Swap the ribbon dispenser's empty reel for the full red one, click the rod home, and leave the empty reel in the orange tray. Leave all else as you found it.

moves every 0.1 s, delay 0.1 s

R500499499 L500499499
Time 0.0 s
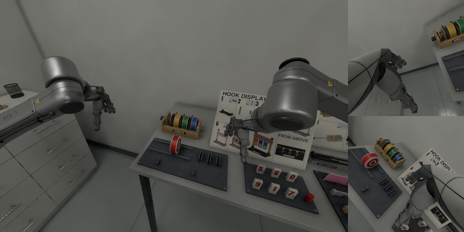C533 R551583336500600500501500600104t509490633i525612635m507613635r489613631e634553295 L432578369500600500499500400103t509510633i525388635m506387635r489387631e366566297 E500533

R500498499 L500497499
R500494499e500496501 L500493499e501495501
R500488499e500490500 L500488499e501490501
R500483498e500484500 L501483498e501485501
R500479498e500481500 L501479498e501481501
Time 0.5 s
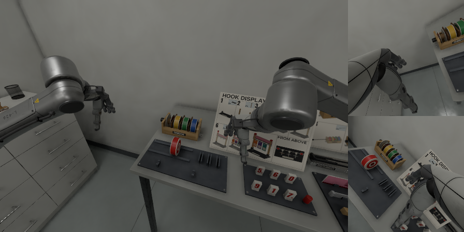C533 R551583336500600500501500600104t509490633i525612635m507613635r489613631e634554295 L432578369500600500499500400103t509510633i525388635m506387635r489387631e366567297 E500533

R500474499e499478501 L500474499e501477502
R500475499e499480501 L500475499e502479502
R500477499e499480501 L500477499e502480502
R500477499e500479500 L500477499e501479501
R500477499e500479500 L500477498e501479501
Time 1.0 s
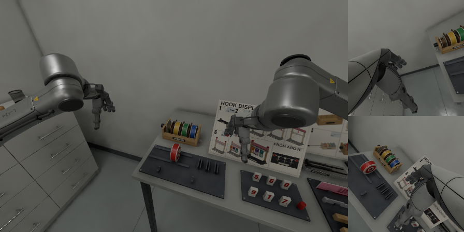C533 R551582336500600500501500600104t509490633i525612635m507613635r489613631e633553295 L432577369500600500499500400103t509510633i525388635m506387635r489387631e366567297 E500533

R500476498e500479500 L500476498e501478501
R500477498e500479501 L500476499e501478502
R500481499e500482500 L500480499e501482501
R500481499e500483500 L500481499e501483501
R500480499e500482501 L500481499e501482501
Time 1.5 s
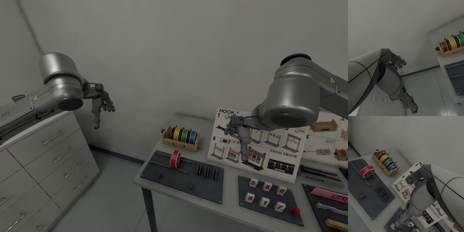C533 R551582336500600500501500600104t509490633i525612635m507613635r489613631e633553295 L432576369500600500499500400103t509510633i525388635m506387635r489387631e366566297 E500533

R500480499e500482501 L500480498e501482501
R500479499e500481501 L501478498e502481502
R500478498e500480500 L501477499e502479502
R500478498e500480500 L500478499e501479501
R500477499e500479500 L500478498e501479501
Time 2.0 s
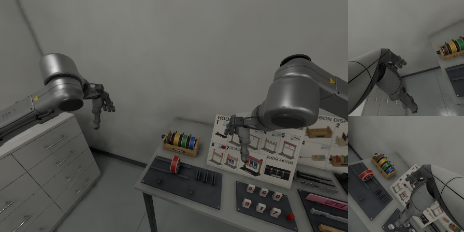C533 R551582336500600500501500600104t509490633i525612635m507613635r489613631e633553295 L432576369500600500499500400103t509510633i525388635m506387635r489387631e366567297 E500533

R500477499e500479501 L500477498e501479501
R500479499e500481500 L500479499e501480501
R500484498e500484500 L500484499e501483500
R500490498e501490500 L500490499e500488500
L500495499e501496501
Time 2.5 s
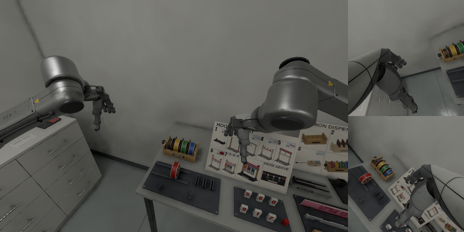C533 R550584336500600500501500600104t509490633i525612635m507613635r489613631e633554295 L432578369500600500499500400103t509510633i525388635m506387635r489387631e366567297 E500533

hold
hold
hold
hold
hold
B504499502
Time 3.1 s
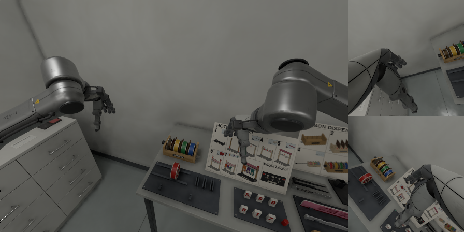C533 R550584336500600500501500600104t509490633i525612635m507613635r489613631e634553295 L432578369500600500499500400103t509510633i525388635m506387635r489387631e366566296 E500533

B512497505
B521495509
R501501504 B529493513
B536492516
B542491518
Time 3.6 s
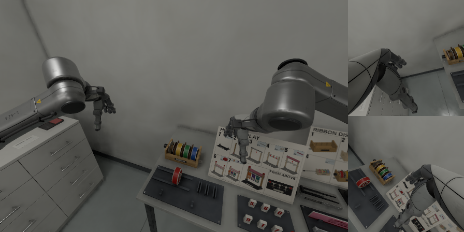C533 R551584337500600500501500600104t509490633i525612635m507613635r489613631e634553293 L432578370500600500499500400103t509510633i525388635m506387635r489387631e366567297 E500533

B546490520
R500498497 B548489521
B549489522
B548490521
L500499498 B545490520
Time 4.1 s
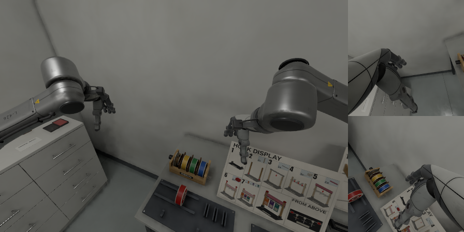C533 R551584336500600500501500600104t509490633i525612635m507613635r489613631e633553291 L432578369500600500499500400103t509510633i525388635m506387635r489387631e366566295 E500533

B540491518
B533492515
B526494511
B518496508
B509498504
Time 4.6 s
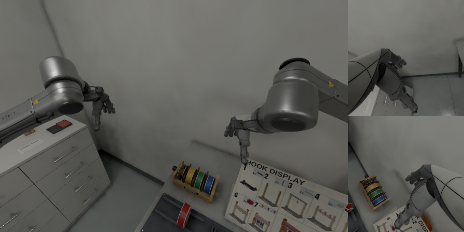C533 R551584335500600500501500600104t509490633i525612635m507613635r489613631e633553292 L432578368500600500499500400103t509510633i525388635m506387635r489387631e365566294 E500533

hold
hold
hold
hold
hold
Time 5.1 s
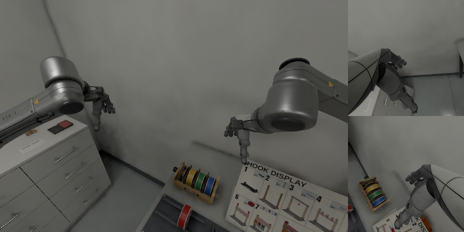C533 R551583336500600500501500600104t509490633i525612635m507613635r489613631e634553296 L432578369500600500499500400103t509510633i525388635m506387635r489387631e366566297 E500533

hold
hold
hold
hold
hold
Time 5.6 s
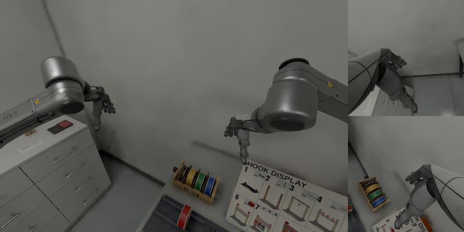C533 R551584335500600500501500600104t509490633i525612635m507613635r489613631e634553295 L432578369500600500499500400103t509510633i525388635m506387635r489387631e366566296 E500533

E488511
E463535
E435562
E419577
E425571
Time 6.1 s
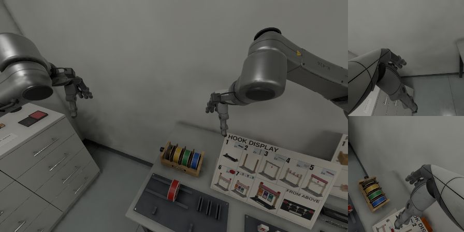C542 R531580345500600500484500599104t509490633i525612635m507613635r489613631e620549319 L409575357500600500516500401103t509510633i525388635m506387635r489387631e356563274 E490542

E450548
hold
hold
hold
hold
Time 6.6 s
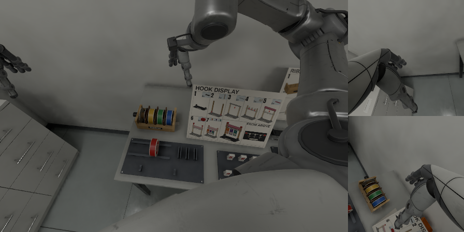C554 R505576352500600500462500593104t509490633i525612635m507613635r489613631e597545346 L383571337500600500538500407103t509510633i525388635m506387635r489387631e350559244 E477554

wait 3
Li499500500m500507500r500502500
Li496500500m499528494r499521500
Li493500500m499553474r499555485
Li493500500m500553452r500561458
Lm501530459r501541445
Lm501509479r502513460
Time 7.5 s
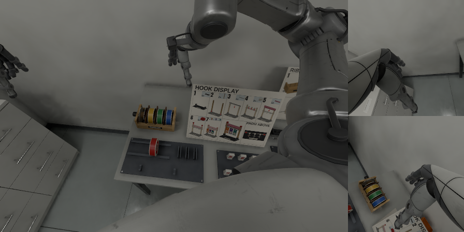C554 R505576352500600500462500593104t509490633i525612635m507613635r489613631e597545346 L383571336500600500538500407078t509510633i518388635m505443606r488444612e350559244 E477554

Lm501502492
Lm500501494r501500495
Lr500500498
Rm500499500
Ri498500500m499487501r500493501
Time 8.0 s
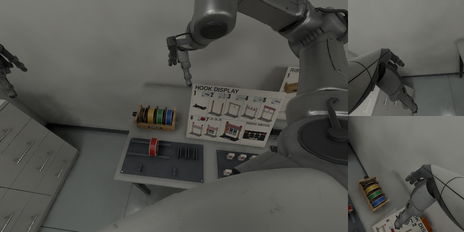C554 R505576352500600500462500593104t509490633i525612635m507613635r489613631e597545346 L383571336500600500538500407073t509510633i516388634m506453581r490457572e350559244 E477554

Ri495500500m498454486r499465497
Ri493500499m499444464r500436470
Ri494500499m501456452r500443450
Rm501482466r503473449
hold
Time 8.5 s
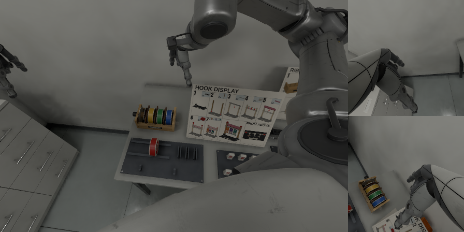C554 R505576352500600500462500593076t509490633i518612634m505552599r488548601e597545346 L383571336500600500538500407073t509510633i516388634m506453580r489457571e350559244 E477554

Rm501499493
Rm501500495r500501497
hold
Rm500500499r500500499
hold
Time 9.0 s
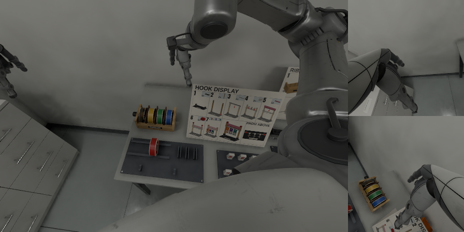C554 R505576352500600500462500593074t509490633i516612634m507547580r489543572e597545346 L383571336500600500538500407073t509510633i516388634m506453580r489457571e350559244 E477554

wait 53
R495507501498503500500t501504501i500493502 L507507503500502499500t501496501i500507502
R488517503495506499500t501507501i500489502 L514517509501504497500t501493501i500511502
R481527506493509499500t502510500i500487501 L520527515501506495500t502490501i500512501
R477535508492511499500t502510500i500489500e474512512 L526534518501507493500t502490500i500511500
R478540509492512499500t502510500i500490500e472513509 L529537520501508493500t502491500i500509500
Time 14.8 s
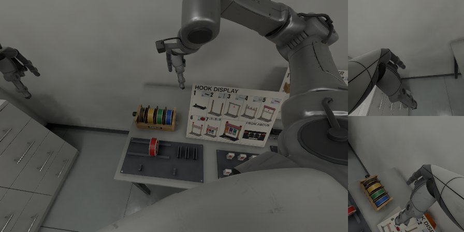C554 R500583353501600493470507595060t510498634i517600636m507547580r489543572e590550350 L388578341504600500532499405060t510502634i516399636m506453580r489457571e351564247 E477554

R480542508495513498500t502510500i500490500 L530538519501508493500t502491500i500509500
R484544506498513498500t502510500i500490500 L530537518502508493500t502491500i500510500
R488546504501512498500t502510500i500496500 L529538519502508492500t502490500i500510500
R492547504505512497500t501504500i500497500e479515504 L529539519502508492500t502491500i500510500
R495546504507511497500t500502500e481510504 L529540519502507493500t502491500i500505500
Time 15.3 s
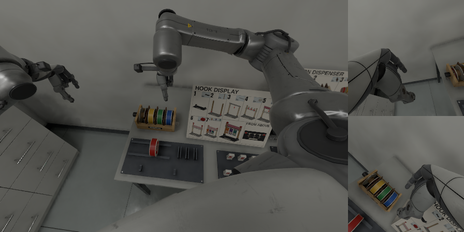C555 R490608357502599484494516598036t513514634i517586636m507547580r489543572e576562354 L405600352518598499517496402036t512487634i516415636m506453580r489457571e359581253 E477554

R498541503508509497500t500501500e481507503 L528541518502507493500t499500500i500505499
R501535501509508497500t500502500e482500504 L527540518502507494500t500489498i501516496m500500498r500499498
R503525500508506498500t500501500i500496500e484494504 L527541518502507494500t500501500i500501500m500500501r500499500
R503515499505503498500t500509499i500489498m500500497r500500498e488494503 L526542518502507493500t500499500m500500501r500500501
R502507499502501499500t500501500i500501500m500500499r500500499e492497501 L525542517502507493500t500501501
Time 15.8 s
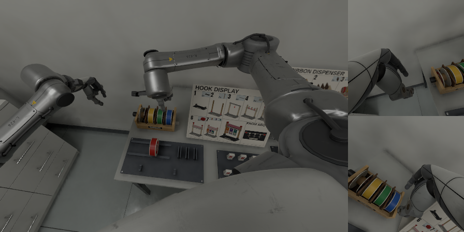C555 R489629360506600497511502599032t513517634i517583636m507547580r489543572e567562356 L421622362530595497502497400019t514476634i517429634m506453579r489456570e369595259 E477554

Rm500500501e498497501 L525542517502507494500
Rr500500501 L523539515502506495500
Ri500501500 L519533513502504496500
L514525509502503497500
L509516505501502497500
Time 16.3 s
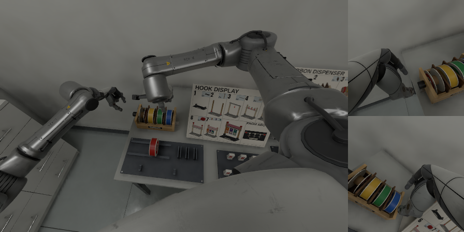C555 R489631360507600499512500599031t513518634i517584636m507547580r489543571e565561356 L434643371540592495490499401023t514477634i517422636m506453580r489456571e381604265 E477554

L504507502
L501501500501500500500
hold
hold
hold
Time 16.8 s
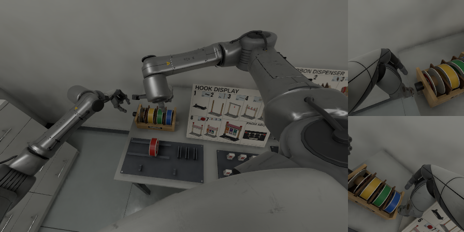C555 R489631360507600499512500599031t513518634i517583636m507547580r489543571e565561356 L436648373542591495488500401023t514477634i517422636m506453580r489456571e383606266 E477554

hold
L501498498
R500499498
hold
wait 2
L503506498
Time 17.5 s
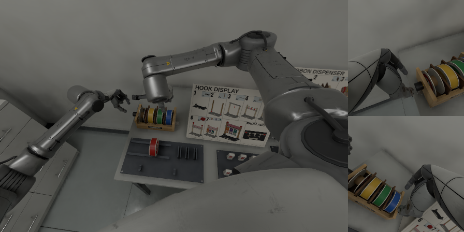C555 R489631360507600499512500599031t513518634i517583636m507547580r489543571e565561356 L436648373542591495488500401023t514477634i517422636m506453580r489456571e383606266 E477554

L507514498
L510521498
L512524498
L512522498
L509518498t501496500i500502500
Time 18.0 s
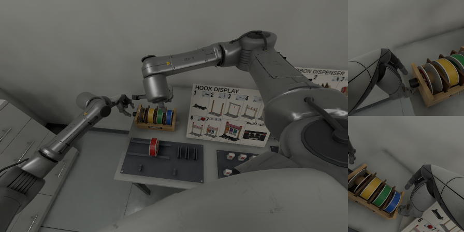C555 R489631360507600499512500599031t513518634i517583636m507547580r489543571e565561356 L441658372542591495488500401023t514477634i517422636m506453580r489456571e387610266 E477554

L507514497t501493500i499505500
L504510498i499505500
L503504499t501495500i500506500
Lt501495500i500506500
Li501506500
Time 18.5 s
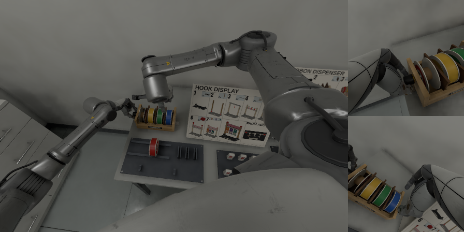C555 R489631360507600499512500599031t513518634i517583636m507547580r489543571e565561356 L443664372542591495488500401013t515470635i516428636m507453580r489456571e391614265 E477554

Lt501495498i501507498
Lt502481494i503519493m500500497r500500497
Lt503469488i505531487
Lt504466486i506534485m500500496r500500497
L500498498t504466486m500500497r500500497
Lt504466486m500500497r500500497
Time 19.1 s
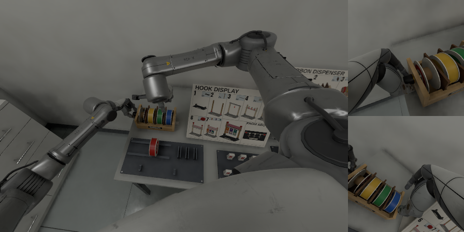C555 R489631360507600499512501599031t513518634i517583636m507547580r489543571e565561356 L444664372542591495488500401009t516468634i516431635m507453577r489456568e391614265 E477554

Lt504466486m500500497r500500497
Lt503467486m500500497r500499497
Lt503467486m500500497r500499497
Lt503467486m500500497r500499497
Lt503467486m500500497
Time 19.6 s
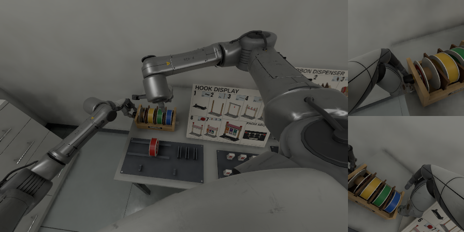C555 R489631360507600499512501599031t513518634i517583636m507547580r489543571e565561356 L443664372542591495488500401009t516467634i516431635m507453572r489456563e391614265 E477554

Lt503467486m500499497r500499498
Lt503467486
Lt503467486r500498499
Lt503467486m500499499
L497498499t503467486
L491497499t503467486i507534484
R495500500 L483497500t503467486
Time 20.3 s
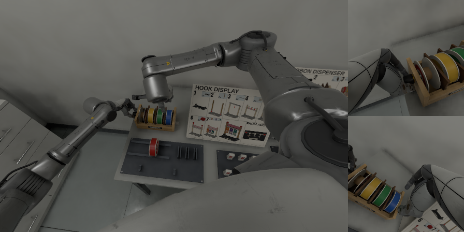C555 R489631360507600499512501599031t513518634i517583636m507547580r489543571e565561356 L443664372542591495487500401010t516467634i516431635m507451568r489453560e391614265 E477554

R485503503 L477498501t503467486
R473507507 L468499502t503467486
R462510511501500500500 L460499503t503467486
R455512514 L453499504t503467486
R453515514 L451498505t503467486
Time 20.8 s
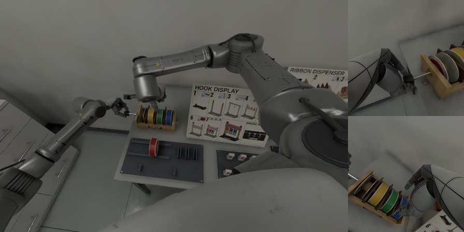C555 R478634364507600499512500599031t513518634i517583636m507547580r489543571e554564357 L428664374542591495488500401010t516467634i516431635m507451567r489453560e385609265 E477554

R458517512 L450499504t503467486
R465519509501500501500 L451498504t503467486
R475518506 L454497504t503467486
R486516503e485515493 L461498503t503467486
R495511501 L470498502t503467486
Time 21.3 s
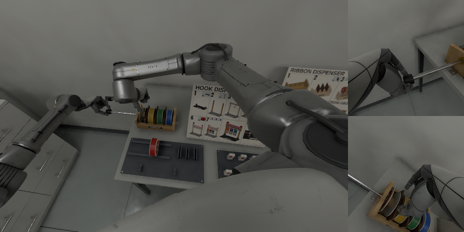C555 R458644370508600499513500599031t513518634i517583636m507547580r489543571e535570354 L402664377542590495488500401010t516467634i516431635m507451567r489453560e380601268 E477554

R500504499 L479498502t503467486
L488498501t502467486
Lt502467486
Lt502467486
Lt502467486
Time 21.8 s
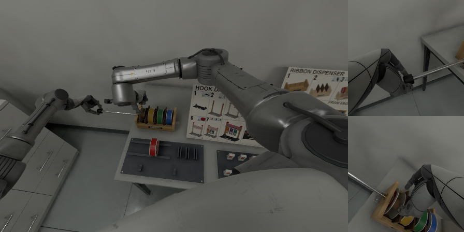C555 R456647370507600499513500599031t513518634i517583636m507547580r489543571e533573353 L391664378542590495488500401010t516467634i516431635m507451567r489453560e381597272 E477554

Lt502467486
Lt502467486
Lt502467486
R502499500 L502498499t502467486
L503498499t502467486
Lt502467486
Lt502467486
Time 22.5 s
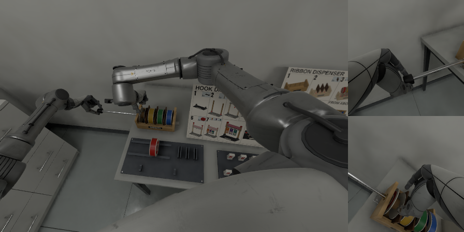C555 R456647371507600499513500599031t513518634i517583636m507547580r489543571e534573353 L391664378542591495488500401010t516467634i516431635m507451567r489453560e381597272 E477554

Lt502467486
R501501499 Lt502467486
R501511499 Lt502467486
R501522499 Lt502467486
R501527499 Lt502467486
R501527499t500502500i499498500 Lt502467486
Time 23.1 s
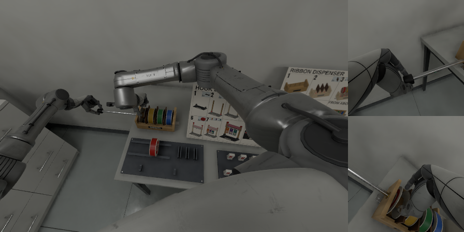C555 R456654371507600499513500599031t513518634i517583636m507547580r489543571e533575352 L391664378542591495488500401010t516467634i516431635m507451567r489453560e381597272 E477554

R501522499t501505500i500495500 Lt502467486
R501516499t501508500i500492500 Lt502467486
R501509499t502510500i500490500 Lt502467486
Rt501510500 Lt502467486
Rt500498500i501493500 L501499499t502467486
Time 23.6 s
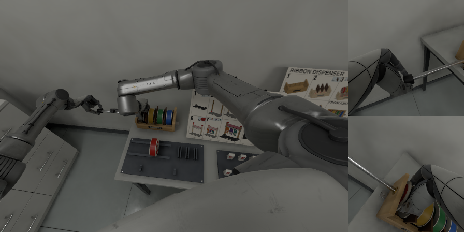C555 R456663371507600499513500599020t514525634i516576636m507547580r489543571e531581350 L391664378542591495488500401010t516467634i516431635m507451567r489453560e381597272 E477554

Rt500504499i501493499 Lt502467486
Rt501515496i502483495m500500497r500501498 Lt502467486
Rt503527492i504475491r500500497 Lt501467486
Rt503530490i505473490m500500496r500500497 Lt501467486
Rt503530491m500500497r500500497 Lt501467486
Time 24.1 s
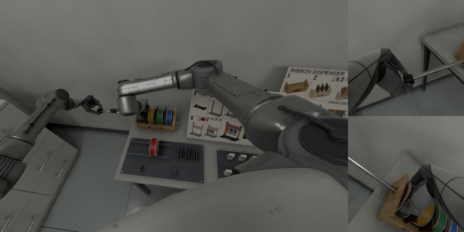C555 R456664371507600499512500599017t515526634i516571635m507547578r489544569e531581350 L391664379542591495488500401010t516467634i516431635m507451567r489453560e381597272 E477554

Rt503529491m500500497r500500497 Lt501467486
Rt503528491m500500497r500500497 Lt501467486
R501498499t503529491m500500497r500501497 Lt501467486
R501489499t503528491m500500497r500501497 Lt501467486
R501478500t503528491m500500497r500501497 Lt501467486
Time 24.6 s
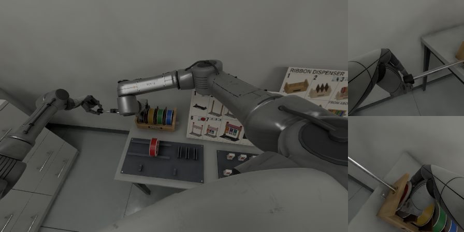C555 R456663371507600499512500599017t515526634i517571635m506548574r489544564e531581350 L391664378542591495488500401010t516467634i516431635m507451567r489453560e381597272 E477554

R501466500t503529491m500500497r500501497e504486506 Lt501467486
R502459499t503528491m501500497 Lt501467486
R504454500t503528491m501500497r500501499 Lt501467486
R508454502499501499500t503528491r500501499 Lt501467486
R520461509498503499500t503528491m500500497 Lt501467486
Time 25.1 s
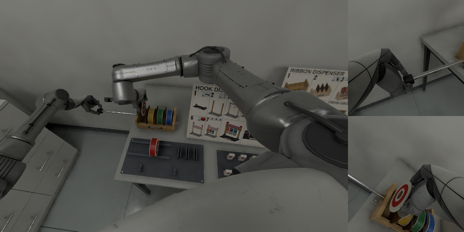C555 R457643371507600500513499599018t515526634i517571635m507549570r489546560e534571354 L391664378542591495488500401010t516467634i516431635m507451567r489453560e381597272 E477554

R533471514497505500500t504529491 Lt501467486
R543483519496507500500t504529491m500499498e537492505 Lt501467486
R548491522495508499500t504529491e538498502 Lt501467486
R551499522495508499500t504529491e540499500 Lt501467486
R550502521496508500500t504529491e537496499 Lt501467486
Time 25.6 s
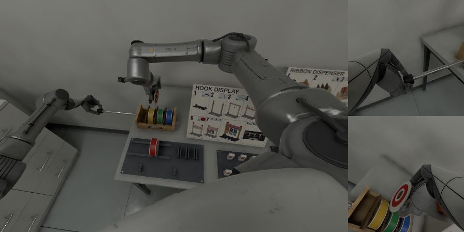C555 R477632380507599492524506597018t515526634i517571635m507549569r489546560e551563357 L391664378542591495488500401010t516468634i516431635m507451567r489453560e381597272 E477554

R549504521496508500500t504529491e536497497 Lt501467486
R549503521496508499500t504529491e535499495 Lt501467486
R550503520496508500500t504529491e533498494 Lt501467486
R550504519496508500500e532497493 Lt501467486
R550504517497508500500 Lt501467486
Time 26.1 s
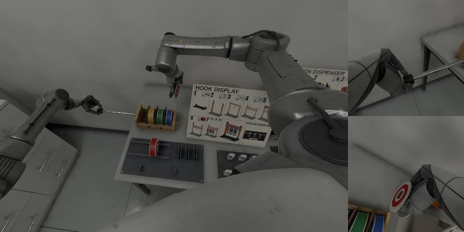C555 R504634391505599484539513591018t515526634i517571635m507549569r489546560e573561354 L391664378542591495488500401010t516468634i516431635m507451567r489453560e380597272 E477554

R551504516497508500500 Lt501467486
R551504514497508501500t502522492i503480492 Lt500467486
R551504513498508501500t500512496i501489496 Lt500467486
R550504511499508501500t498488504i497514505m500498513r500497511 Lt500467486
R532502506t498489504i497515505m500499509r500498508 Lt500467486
